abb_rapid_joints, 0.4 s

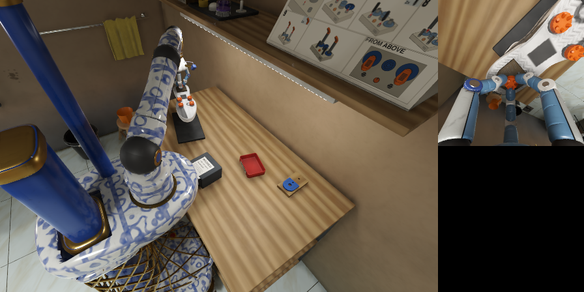R joints -47 60 26 44 -23 79 -118, 411 522 219, 1 0 -100, -100 -6 -1, 17, tips 0 -16 146, 15 8 146, -15 8 146. Torso joints 593. Base. Camera 30 -457 807, 38 58 -72, 85 -53 1
MoveAbsJ [-46.6,59.5,26.3,44.5,-23.4,79.5,-118.4], vmax, fine, tool0;
g_MoveTo 17.4;
Set_thumb [0.0,-16.0,145.7];
Set_index [14.9,8.2,146.4];
Set_middle [-15.2,7.9,146.0];
Set_torso [592.8];
Set_base [0.0,0.0,0.0];

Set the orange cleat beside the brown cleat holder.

MoveAbsJ [-46.0,57.1,26.5,46.1,-22.9,80.3,-117.8], vmax, fine, tool0;
g_MoveTo 2.7;
Set_thumb [0.0,-4.9,140.7];
Set_index [-1.4,-1.7,137.3];
Set_middle [1.7,1.5,137.9];
